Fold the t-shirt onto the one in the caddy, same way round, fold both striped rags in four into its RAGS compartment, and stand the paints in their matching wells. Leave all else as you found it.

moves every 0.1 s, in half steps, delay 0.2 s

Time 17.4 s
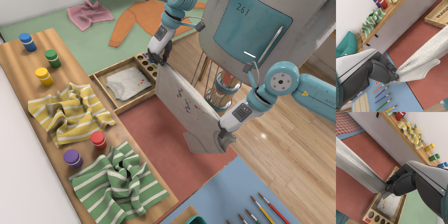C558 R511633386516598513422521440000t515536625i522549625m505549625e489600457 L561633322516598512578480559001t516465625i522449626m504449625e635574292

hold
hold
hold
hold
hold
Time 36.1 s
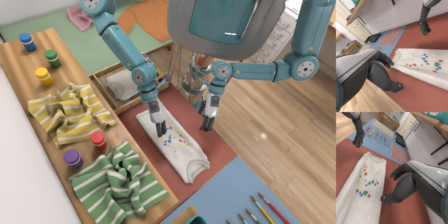C558 R513682348512599504530500405063t515508624i521586625m504586625e455604420 L557682356487599498496501600063t515492624i521414626m504414625e636622384

R512500482502474498500 L472500501500484502500
R512500484502474500500 L474500501498484502500
R512500486502474498500 L474500499498484502500
R512500486502474498500e519458444 L476500498500484502500
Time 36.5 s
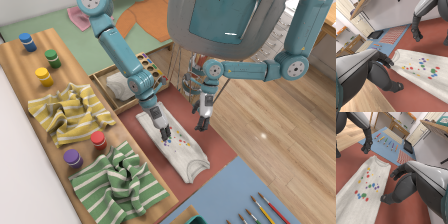C558 R516682344513599507547500412063t515508624i521586625m504586625e456598410 L551682356485599498484500599063t515492624i521414626m504414625e628623385

R510500484500476498500e521466452 L476500498500484500500
R508498484500476500500 L478500498500484502500
R510500488502474500500 L478500498500486502500
R512500492502476498500 L480498498500486502500
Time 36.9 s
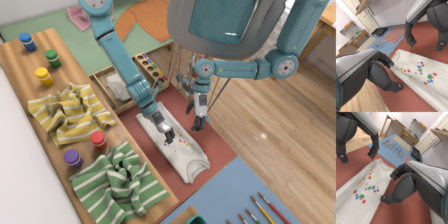C558 R518682341512599510563500422063t515508624i521586625m504586625e460591399 L546682356485599496472500596063t515492624i521414626m504414625e620625387

R508500494502478498500 L484500498498488500500
R506500494500482498500 L488500498498490500500
R506500498500488498500 L492500498500492502500
R502500500500494500500
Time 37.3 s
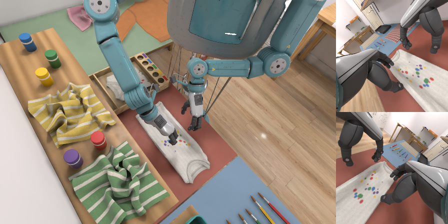C558 R520682339511599513575500434063t515508624i521586625m504586625e464594398 L542682355484599494463500593063t515492624i521414626m504414625e613625389

L498500500
R500500500
hold
hold
R500510500e502530514 L500510500e500508494
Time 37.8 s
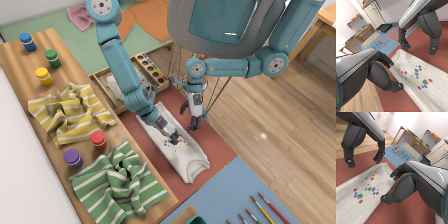C558 R520682339511598514578500437063t515508624i521586625m504586625e465596397 L541682355484598493461500592063t515492624i521414626m504414625e611625390

R500528500e505570530 L500528500e500526494
R498546500e511592534 L502544500e500542498
R498552498e515590530 L500550500e500546500
R500550500e519584526 L500550500e498544500
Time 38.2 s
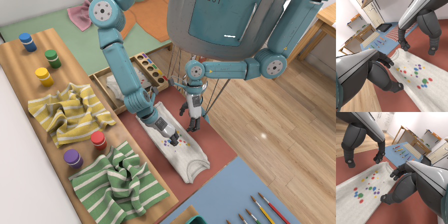C558 R520686339511598514578500437063t515508624i521586625m504586625e466603400 L541686355484598493461500592063t515492624i521414626m504414625e611627389

R500544500e516576522 L500544500e498542498
R500530500e508566520 L500530500e502542494
Re504546516 Le502528494
hold
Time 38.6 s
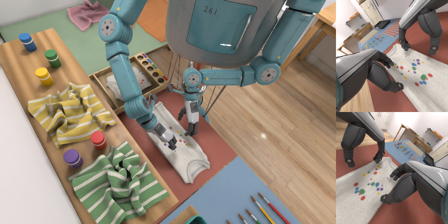C558 R520696339511598514578500437063t515508624i521586625m504586625e470621406 L541696355484598493461500592063t515492624i521414626m504414625e611637389

hold
R500502500
hold
hold
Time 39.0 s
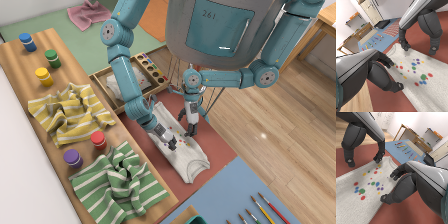C558 R520697339511598514578500437063t515508624i521586625m504586625e470626408 L541697355484598493461500592063t515492624i521414626m504414625e612640388

R500504500 L500506500
R502510500500502500500 L500510500500498498500
R502516500498502500500 L500516500
R502520500498504502500 L500520500500498498500
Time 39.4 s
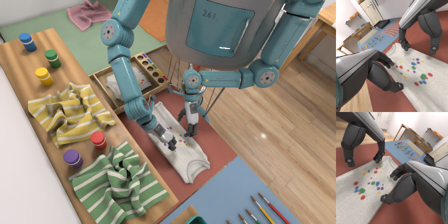C558 R520697339511598514578500437063t515508624i521586625m504586625e470626408 L541698355484598493461500592063t515492624i521414626m504414625e611640388

R502524502498504502500 L500524500502496498500
R502526502498504502500 L500526498502496498500
R502526500498504502500 L498524498502496498500e484496498
R502522498 L500522498500496498500e486494494
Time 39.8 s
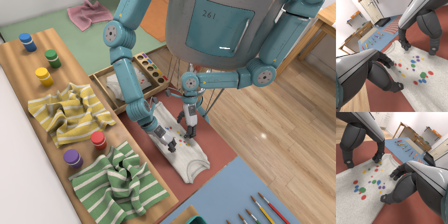C558 R520702339510599512576500435063t515508624i521586625m504586625e472628408 L541702355486599494458500591063t515492624i521414626m504414625e609640390

R502518500498502502500 L500518498500498498500e488494492
R500512500 L500512500e492496492
R500508500 L498506500e494498494
L500502500
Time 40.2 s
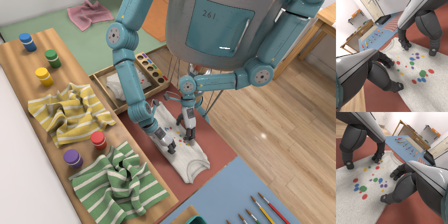C558 R521706339509599511575500434063t515508624i521586625m504586625e475629409 L541706355487599494456500590063t515492624i521414626m504414625e606639389

L500500500500498500500
hold
hold
hold
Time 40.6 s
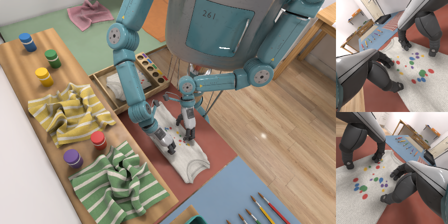C558 R521707339509599510575500433063t515508624i521586625m504586625e475630409 L541707354488599494456500590063t515492624i521414626m504414625e606639388

R500502500 L500504500
R500506500 L500506500
R500508502 L500506500
R500508500 L500506500
R500508500 L500508500
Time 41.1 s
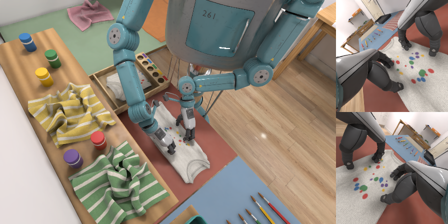C558 R521708339509599510575500434063t515508624i521586625m504586625e475630408 L541707355488599494456500590063t515492624i521414626m504414625e605639389

R500508500 L500508500
R500508500 L500506500t500501500
R500508500 L500506500
R500510500m500501501 L500506500
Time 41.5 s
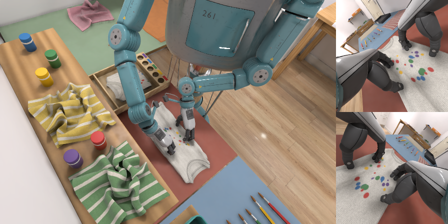C558 R521709339509599510575500434063t515508624i521586625m504586625e477630408 L541709355488599494456500590063t515492624i521414626m504414625e605639389

hold
L500506500
Rm500503502
Li500499499
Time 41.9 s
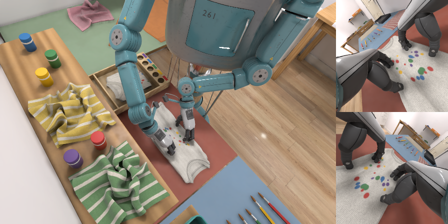C558 R521710338510599510575499433063t515507624i521586625m504584624e477630408 L541709354488599493456501590064t515493624i521414626m504414625e605639389

Rm500504502
hold
Rm500505501
hold
Rm499506501
hold
Rt500503500i500497500m499499501 Lt500497500i500504500m500503500
R500508502t500505500i500495500m500496501 L500506500t500495500i500507500m500505500
Rm500495500 Lt500495500
R498506504t500505500i500495500m500495500 Lt500495500i500506501m500505501
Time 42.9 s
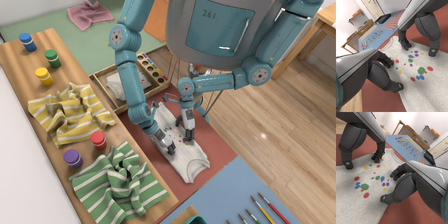C558 R521709338510599509575499433062t515508624i521585625m504585625e477630408 L541709354488599493456501590062t515492624i521415625m504414625e605639389

Rt500504500i500495500m500495500 Lt500495500i500505501m500504501
R498508504t500504500i500495500m500495500 Li500505500m500505500
R498508502t500504500i500495500 Lt500496500i500506500m500505500
Rt500504500i500495500m500496501 Lt500496500i500506500m500505500
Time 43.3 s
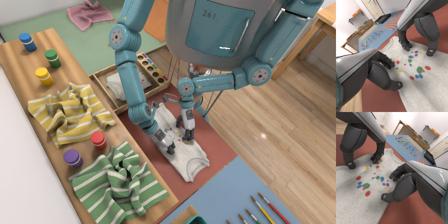C558 R521709338510599510575499433052t515513624i521579625m504580625e477630408 L541709354488599493456501590051t515487624i521422626m504419625e604639389

Rt500504500i500495500m500496501 Lt500496500i500505500m500504501
Rt500504500i500495500m500496501 Lt500496500i500506500m500504501
Rt500504500i500495500m500496501 L502508500t500496500i500506500m500504501
Rt500505500i500494500m500496501 Lt500496500i500506500m500504500
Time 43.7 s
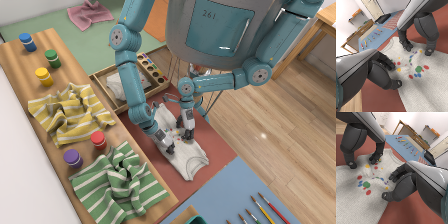C558 R521710338510599510575499433044t515516624i521573626m504576625e477630408 L541709354488599493456501590042t515483624i521428626m504425625e605639389

R498510504i500494500m500496501 L502506502t500495500i500506500m500504501
Rt500505500i500494500m500495500 L500506502t500495500i500507500m500504501
R496508504t500505500i500494500m500496500 Lt500495500i500507500m500504501
Rt500505500i500494500m499496501 Lt500495500i500507499m500504500
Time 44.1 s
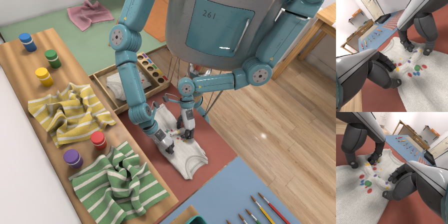C558 R521710338510599509575499433034t516520625i521567626m505571625e477630408 L541709354488599493456501590032t516479624i521434626m505430625e605639389

Rt499506500i500494500m499496501 Lt500495500i500508499m500504500
Rt499506500i500493500m500496501 Lt499495500i500507500m500504501
Rt499506499i500493499m500496500 Lt499494500i500506500m500504501
Rt500506499i500492499m500496500 Lt499494500i500506500m499504501
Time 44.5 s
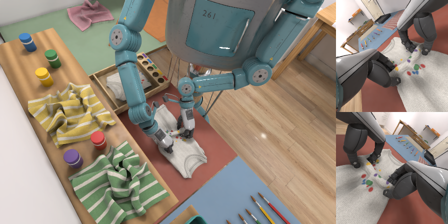C558 R521709338510599510575499433023t515525625i521561626m504565625e477630408 L541709354488599493456501590021t516475625i521442626m505435625e605639389

Rt500506500i500493500m500496501 Lt500494500i500507499m499505500
Ri500494500m500497501 Lt500493499i500508498m500505500
Rt500505500i500493499m500497501 Lt500492499m500505500
Rt500507499i499493498m500496500 Lt500497499m500505500
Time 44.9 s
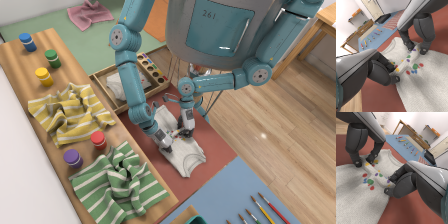C558 R521709338509599510575500433012t515530625i522554626m504560625e477630408 L541709354488599493456500590012t515471625i522448626m504440625e605639389

Rt500503499m500496500 L502506500t500495499i499503499m500501500
Ri499498499m500496500 Lt501484496i498510496m500503498
Rm500496500 Lt502474491i497516493m500506497
Rm500496500 Lt503467487i497521490m500508496
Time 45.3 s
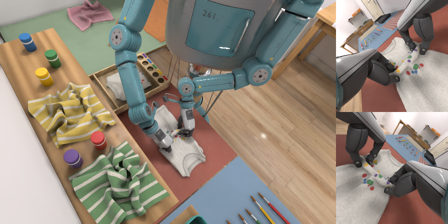C558 R521709338509599510575500433008t515530625i521550626m504556625e477630408 L541709354487599493456500590009t515471625i522450626m504443625e605639389

Rm500496500 L502506502
Rm500496500 Lm501507497
Rt501514496i499493497m500498499 Li496521489m501507497
Rt502525492i498486494m500495497 L502508500t504469487
Rt503533487i498481490m500493495 Lm500507497
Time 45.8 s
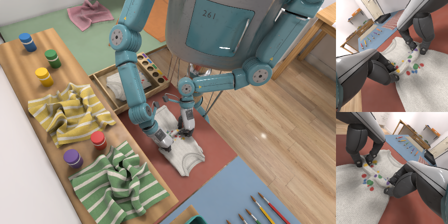C558 R521709338509599510575500433007t515529625i521548625m504552625e477630408 L541709354487599494456500590004t515467625i522450625m504446624e605639389

Rm500493496
Rt503532487i495482491
hold
hold
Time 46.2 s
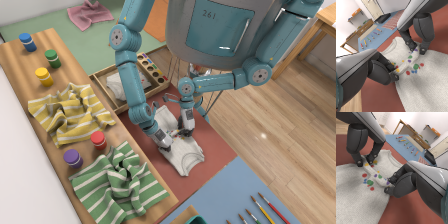C558 R521710339509599510575500433004t516531624i522548625m504551624e477630408 L541709355487599494456500590004t515466624i522449626m504446624e605639389

Rt503532488i497480490m501492497
hold
Rt503532487 L502506500
Rt503533487m501491496
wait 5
L502508500
hold
hold
L504506500
hold
